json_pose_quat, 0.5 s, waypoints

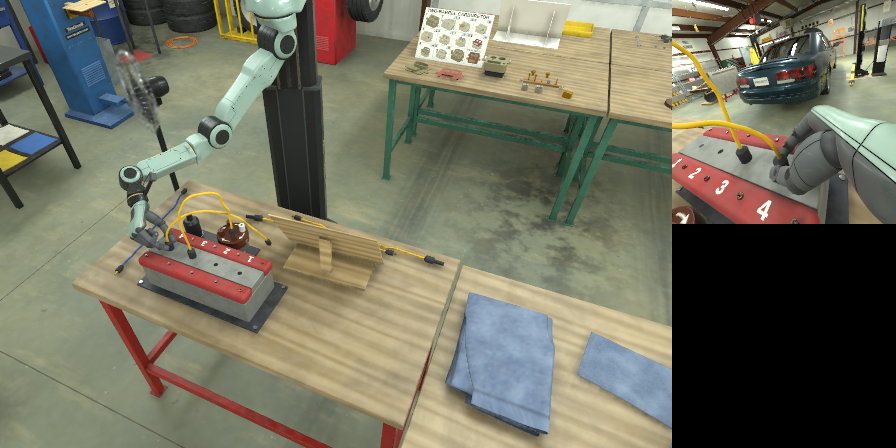R 750 -281 146, 19 73 -66, 98 -21 4, 8, tips 23 37 148, 21 74 150, 9 55 75, -14 52 67. Base. Camera 1749 381 1186, -73 -8 -67, -9 100 -2
{"arm": {"position": [0.750, -0.281, 0.146], "rotation": [0.244, -0.703, -0.578, -0.335], "gripper": 0.008, "thumb": [0.023, 0.037, 0.148], "index": [0.021, 0.074, 0.150], "middle": [0.009, 0.055, 0.075], "ring": [-0.014, 0.052, 0.067]}, "base": [0.000, 0.000, 0.000]}

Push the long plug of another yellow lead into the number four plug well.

{"arm": {"position": [0.750, -0.281, 0.148], "rotation": [0.256, -0.708, -0.573, -0.325], "gripper": 0.000, "thumb": [0.023, 0.054, 0.143], "index": [0.024, 0.058, 0.145], "ring": [-0.014, 0.052, 0.066]}}
